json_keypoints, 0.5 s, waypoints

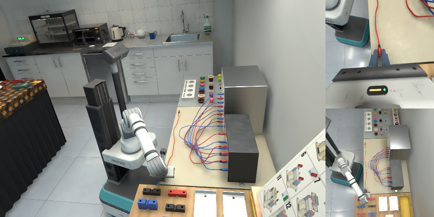R 525 -319 30, -17 56 -81, 95 30 0, 10. Base. Camera 998 -1059 909, -45 75 -49, 88 46 -11
{"arm": {"points": [546.2, -386.2, 127.3, 510.8, -323.9, 29.9, 539.8, -314.9, 29.9]}, "base": [0.0, 0.0, 0.000]}

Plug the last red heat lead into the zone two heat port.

{"arm": {"points": [552.4, -338.8, 225.6, 545.9, -268.9, 127.8, 565.8, -269.9, 127.8]}}
